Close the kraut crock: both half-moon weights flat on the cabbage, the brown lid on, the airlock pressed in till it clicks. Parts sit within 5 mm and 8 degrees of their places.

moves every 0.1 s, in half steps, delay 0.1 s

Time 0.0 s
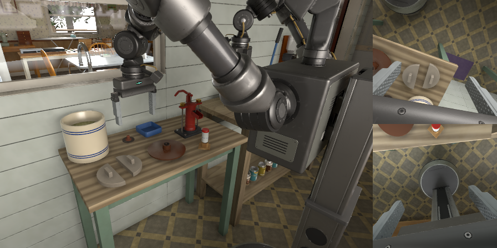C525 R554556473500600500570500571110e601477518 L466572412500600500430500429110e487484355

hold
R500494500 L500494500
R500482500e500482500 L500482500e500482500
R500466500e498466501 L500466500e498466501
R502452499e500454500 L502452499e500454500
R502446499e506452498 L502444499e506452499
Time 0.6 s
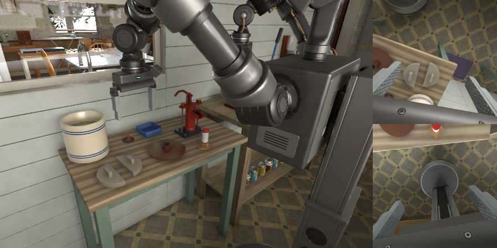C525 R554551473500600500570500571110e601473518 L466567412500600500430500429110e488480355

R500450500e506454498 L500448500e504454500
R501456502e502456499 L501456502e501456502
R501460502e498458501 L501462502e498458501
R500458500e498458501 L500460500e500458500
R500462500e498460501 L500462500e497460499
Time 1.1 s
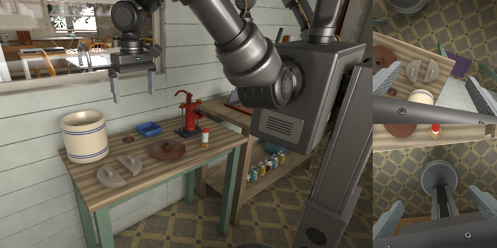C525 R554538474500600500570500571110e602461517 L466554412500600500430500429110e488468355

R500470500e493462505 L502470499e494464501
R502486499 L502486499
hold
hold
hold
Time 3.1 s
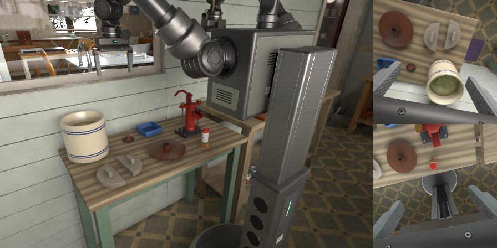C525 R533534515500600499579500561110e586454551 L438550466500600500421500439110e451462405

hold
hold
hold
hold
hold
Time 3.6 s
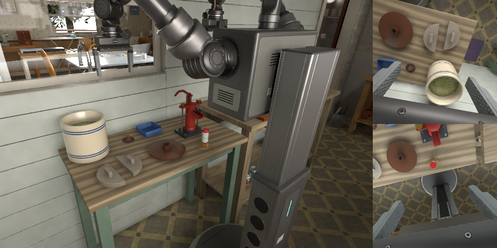C525 R533534513500600500579500561110e586454551 L438550464500600500421500439110e452462404

hold
hold
L499500498
L493502497500502500500
L487504489503504501500
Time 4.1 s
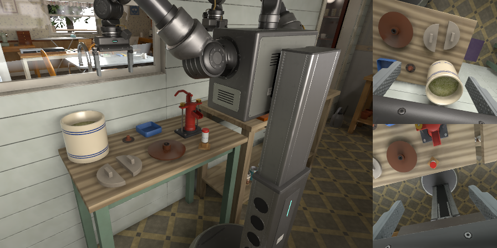C525 R534533512500600500579500561110e586454551 L438550464500600500421500439110e451462404

L480504479505506501500
L474506469505506501500e501512462
L466510460508510502500e501516455
L463518454509514504500e499524444
L462526448509516504500e497536437
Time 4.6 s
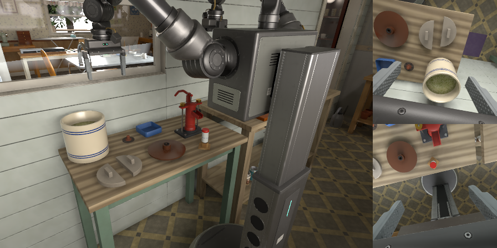C525 R534533513500600500579500561110e586454551 L432552457499600506416503445110e451465396

L461534444509518504500e495544433
L462544441509522504500e494552431
L467556441511526503500e494562431
L474568441510532501500e492572432
L483578449508536502500e488582437
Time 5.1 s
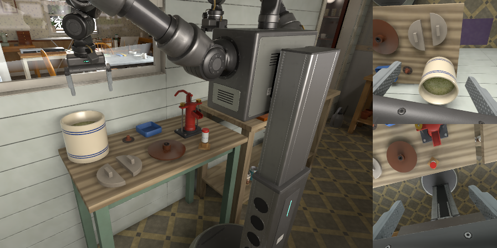C525 R534534513500600500579500561110e586454551 L422563442499599516407505463110e450478378

L491590459508542502500e484590447
L501602471508548502500e481598458
L511608484509552504500e482602466
L525614499509558504500e479606480
L534614514508566505500e473606498
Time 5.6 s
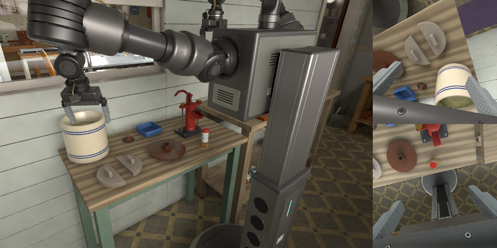C525 R533533513500600500579500561110e586454551 L422589434506597524400504505110e446502365

L543612528508572505500e468606512
L545604540509574506500e466600530
L549598550508580509500
L553590552506584510500e463584555
L551576553506584513500e465568566
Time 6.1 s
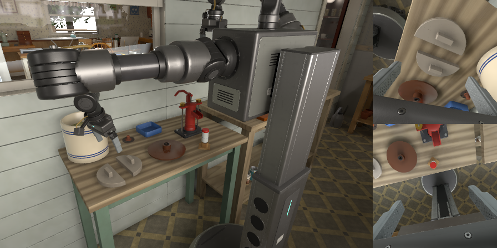C525 R533533513500600500579500561110e586454551 L434617444517596523426497567110e438529370

L547566555507584515500e466552575
L543558551505586516500e469546577
L535548547503584517500e471534580
L528540539501580518500e475520578
L519530535501576518500e478510576
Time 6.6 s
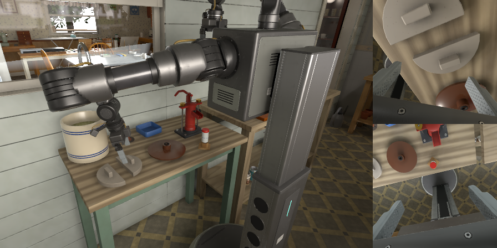C525 R534533513500600500579500561110e586454551 L444633457518598513495487599110e429543389

L511524530499574517500e480502575
L504518526499566517500e485498568
L499512522498560515500e487490559
L496508516497552514500e491490555
L491504512497544514500e494490548
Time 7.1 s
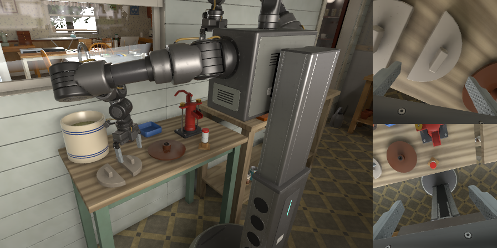C525 R534533513500600500579500561110e586454551 L446638464508600504555492583110e424543407

L492502510496534512500e494490536
L492500507496526509500e496492528
L496500505499518505500e499496517
hold
hold
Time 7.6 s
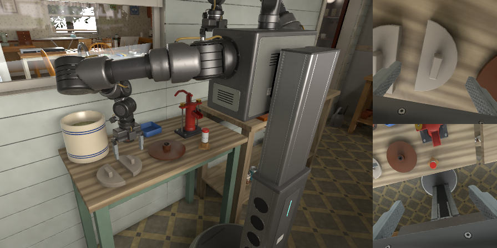C525 R534534513500600500579500561110e586454551 L444638466500600500574500567110e423541416

L500522500500500500460
L498546501498502501460
L498552501498502501460
L498540501500500500460
L500522500500500500460
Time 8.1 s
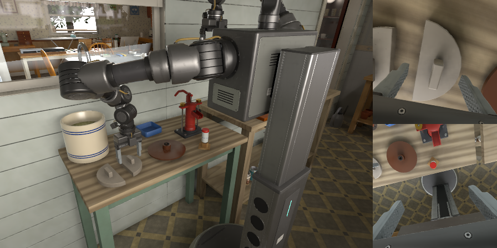C525 R533533513500600500579500561110e586454550 L444647467500600499575501566078e423545418

L502508499
hold
hold
hold
L500498500500498500460
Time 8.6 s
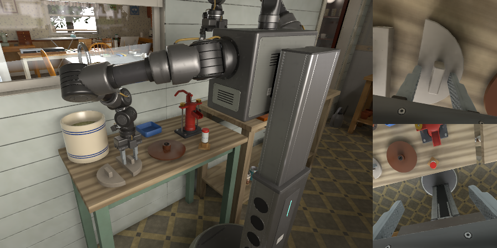C525 R534533513500600500579500561110e586454551 L444649467500600499575501566046e424547419

L500498500500500500460
L500500500502500499468
hold
hold
hold
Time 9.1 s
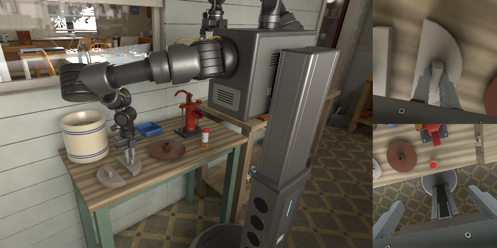C525 R534533513500600500579500561110e586454551 L444648467500600500575500566015e424547418

L500486500
L500462500
L496430505502492499500
L492402507500478500500e493444488
L487384510500460500500e494434490
L482380513500442500500e494420494
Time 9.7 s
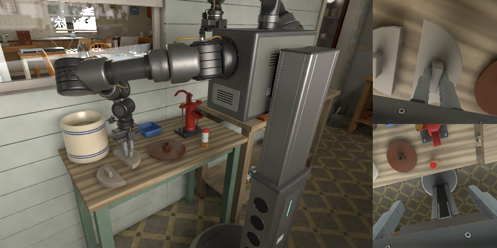C525 R533533513500600500579500561110e586454551 L443636467501600500570499571015e423540416

Re501502502 L476380514500430500500e499406498
L468378517500420500500e503398498
L456388524500414500500e508404505
L441400533498412501500e509412515
L421420543498414501500e509434530
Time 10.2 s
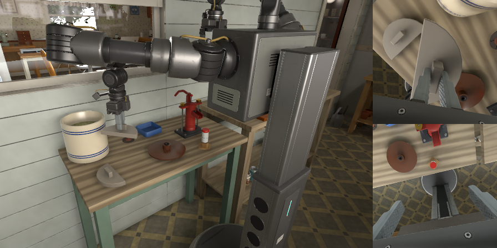C525 R533533513500600500579500561110e586455551 L435606471500600501514499599015e423517414

L404444551500418500500e506464541
L395470554500426500500e503484552
L391490556501436502500e502498569
L391502556499454503500e505504581
L394506557499478503500e509508593
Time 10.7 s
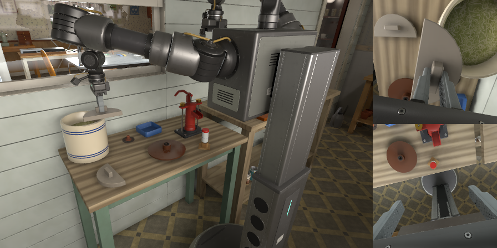C525 R533534513500600500579500561110e586454551 L411594483501600500447500585015e424508426

L403506552499494503500e514514597
L413506545e519520601
L428504536e523522596
L445502529e524524582
L465500519
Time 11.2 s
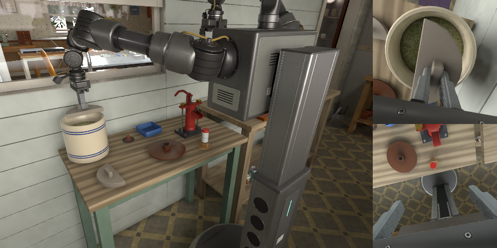C525 R533533513500600500579500561110e586454551 L387596496501600500437501578015e428512451

L485498507
hold
L502496499
hold
hold
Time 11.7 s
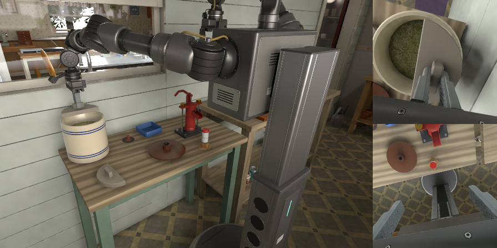C525 R533533513500600500579500561110e586454551 L382596498500600500438500578015e430515460

hold
hold
hold
L503494498
hold
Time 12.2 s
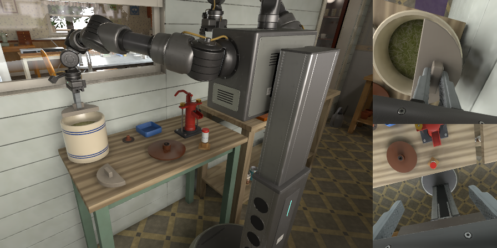C525 R533533513500600500579500561110e586454551 L382596498500600500438500579015e430515460

L503496501
hold
hold
L503508501
L504522500
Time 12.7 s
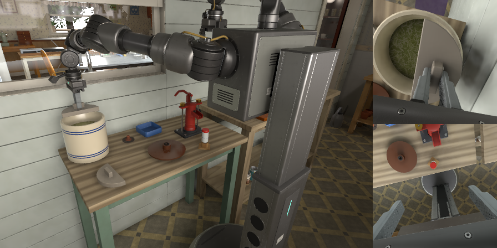C525 R533534513500600500579500561110e586454551 L382597498500600500438500579015e430515459

L503536498503502501500
L502542499
L502546499500500500500
L500542500
L501536502
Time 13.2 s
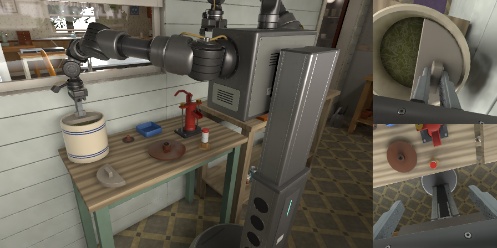C525 R533533513500600500579500561110e586454551 L383608498500600500439500579015e429521458

L503530501
L502520499
L501514497
L500504500
hold
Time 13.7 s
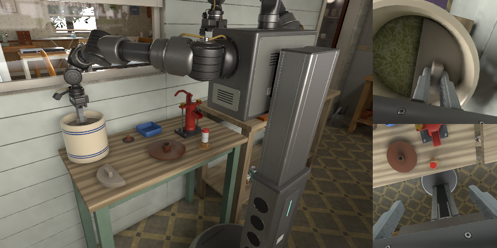C525 R533533513500600500579500561110e586454551 L383615498500600501439500579015e429526460

hold
hold
hold
L500496500500500500500
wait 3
L502500499500500500530
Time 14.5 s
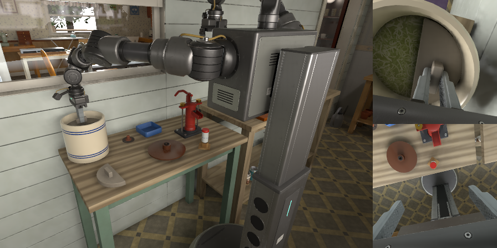C525 R533534513500600500579500561110e586454551 L383615498500600500439500579015e430527460

hold
hold
hold
L500498500
L500482500501500502500
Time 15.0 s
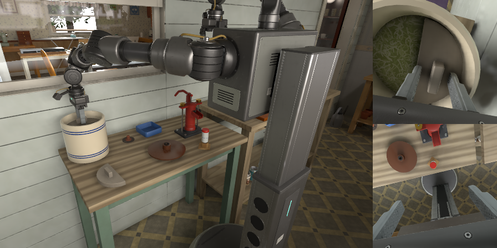C525 R534533513500600500579500561110e586454551 L383615498500600500439500579045e430527460

L503458498
L519442477500506500500
L542440449499518498500
L560450422500534500500
L572464407500550500500
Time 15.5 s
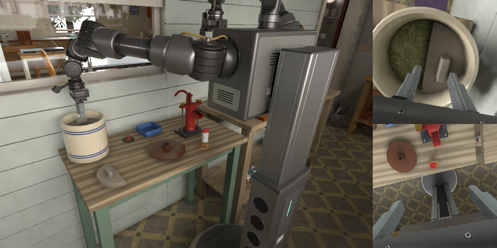C525 R534534513500600500579500561110e586454551 L387605494500600500443500582045e426517449

L578480401499562498500
L580490400499572498500
L579510403499578498500
L576530405499580498500
L568556412499580498500
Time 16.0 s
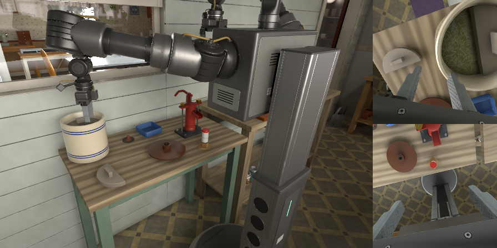C525 R534533513500600500579500561110e586454551 L406600469499600501496499600045e424512413

L560578422501578497500
L552594436501574497500
L542602446500568500500e506554464
L534600456500556500500e504556472
Re502500499 L529590464500542500500e505550481
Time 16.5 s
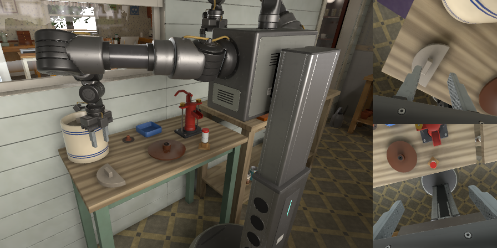C525 R533533513500600500579500561110e586454551 L421620450500600501560500580045e426524395

L522572470500526500500
L516554476
L511534487
hold
hold
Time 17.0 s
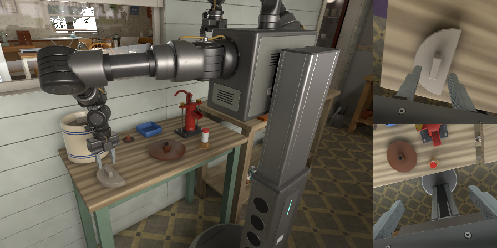C525 R533533513500600500579500561110e586454551 L426638443500600500576500566045e427532393

hold
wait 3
L500500500
L498500501
hold
L500500500
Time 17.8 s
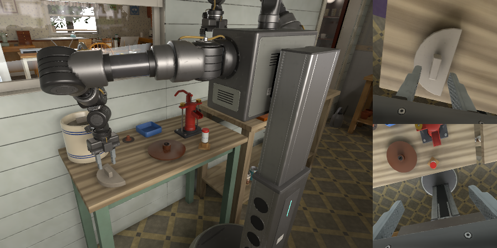C525 R534533513500600500579500561110e586454551 L426638443500600500575500566045e427533393

hold
hold
L502524499
L502546499e498526513
L501550497498502501500
L499538498
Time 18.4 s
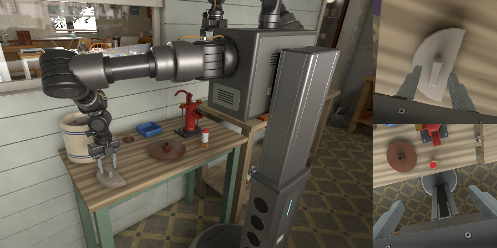C525 R534533513500600500579500561110e586454551 L426644443500600500575500566045e426535394

L500522500
hold
hold
hold
hold
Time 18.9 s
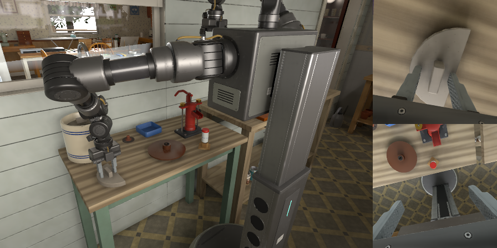C525 R534533513500600500579500561110e586454551 L426648443500600500576500565045e426538397

L500500500500500500460
L500500500500500500460
L501500502500500500460
L501498502500500500461
hold
hold
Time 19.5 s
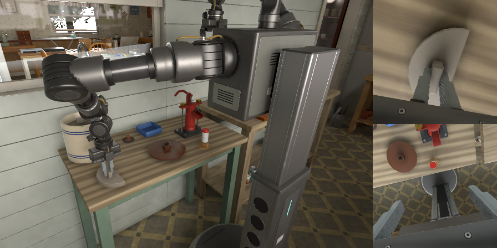C525 R534533513500600500579500561110e586454551 L426649443500600500576500565015e426538397

L500486500
L500462500
L497430507500488500500
L492404514500468500500
L486390523500444500500
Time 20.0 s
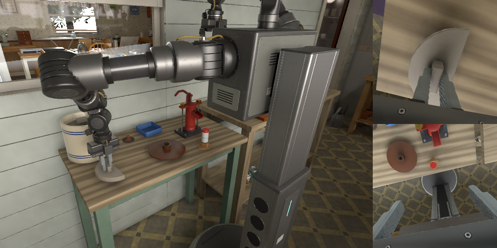C525 R533533513500600500579500561110e586454551 L426639444500600500572500570015e427535394

L482390527500422500500
L480396529500408500500
Re502500499 L478402530500404500500e497464511
L477406535500404500500e495450522
L470410544500404500500e492442537
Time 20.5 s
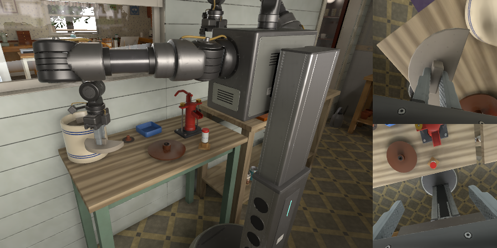C525 R533534513500600500579500561110e586454551 L420613450500600500506500600015e427527392

L460420554499408498500e491438555
L447432571500416500500e491436573
L436450583498438501500e491444594
L430470589498468501500e493462605
L432486585e496480603
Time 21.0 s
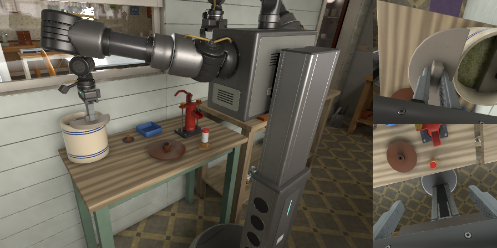C525 R533533513500600500579500561110e586454550 L407596467500600500440501580015e424511408

L441498576e500494596
L453504561e503502582
L465506547e505504562
L477502528e504504537
L491498512501500502500e502500515
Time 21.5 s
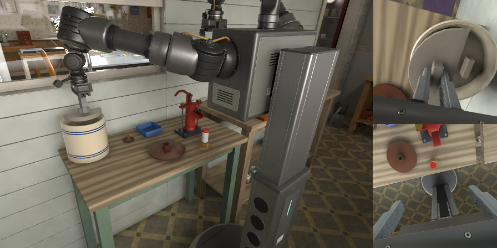C525 R533534513500600500579500561110e586454550 L394596484500600500439500579015e424510432

hold
hold
hold
hold
hold
L502510496
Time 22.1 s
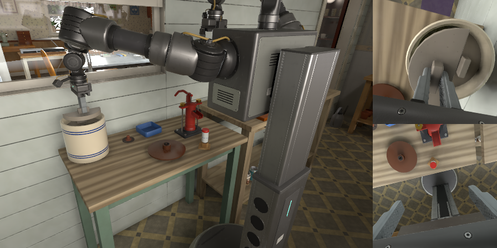C525 R533533513500600500579500561110e586454550 L393596485500600500439500579015e424510434

L501524495
L501536495
L502542499
L503544501
L503544501
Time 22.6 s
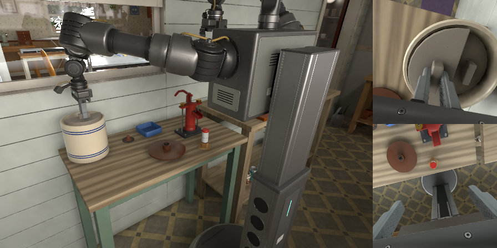C525 R533533513500600500579500561110e586454550 L393604484500600500438500579015e424514434

L503538501
L502530499
L502520499
L502514499
hold
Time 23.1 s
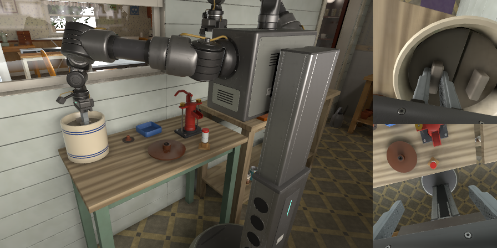C525 R533533513500600500579500561110e586454550 L394614484500600500439500579015e423520435

L500502500
L500502500
hold
hold
L500498500
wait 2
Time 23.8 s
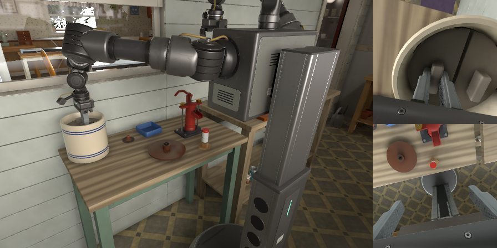C525 R534534513500600500579500561110e586454550 L394615484500600500439500579015e423520435

hold
L502496499
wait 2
L501496502
L501498502500500500540
L501498502500500500540
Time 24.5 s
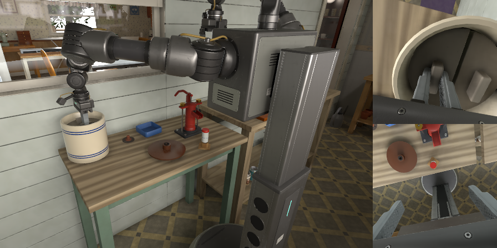C525 R533533513500600500579500561110e586454550 L394615484500600500439500579015e423520435

L502500499500500500538
hold
hold
L500500500
L500494500
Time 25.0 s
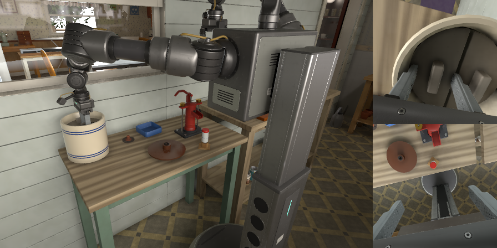C525 R534533513500600500579500561110e586454550 L394615484500600500439500579057e423520435

L503472501
L511450503
L539436507
L570436512
L600450515
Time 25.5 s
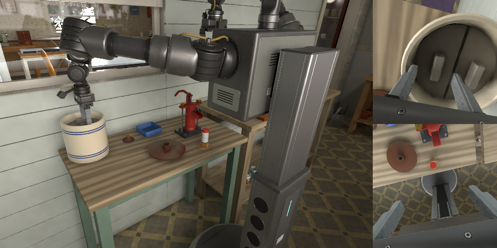C525 R533534513500600500579500561110e586454550 L397606485500600500438500579057e423516433

L615472517e503478489
L619500519
L619524519
L616544519
L612556519
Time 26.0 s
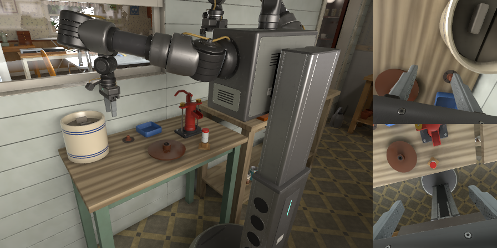C525 R534533513500600500579500561110e586454550 L425601489499600500439499579057e424512431

L607564515e505532555
L607568515
L604568514
L601568516499500498500
L601570516
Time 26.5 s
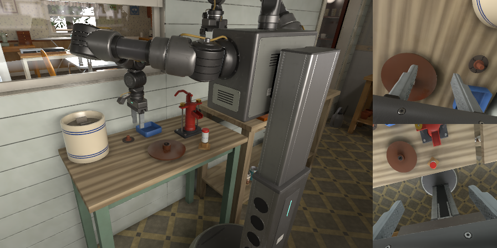C525 R534533513500600500579500561110e586454550 L453618494499600500439499579057e425522447

L598568516
L589560512e537550576
L577552512
L560540510
L545530505
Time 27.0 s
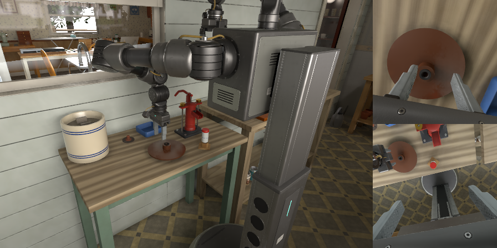C525 R534533513500600500579500561110e586454551 L477634498500600500439500579057e433535467

L523514503
hold
L499500498
hold
L500500500
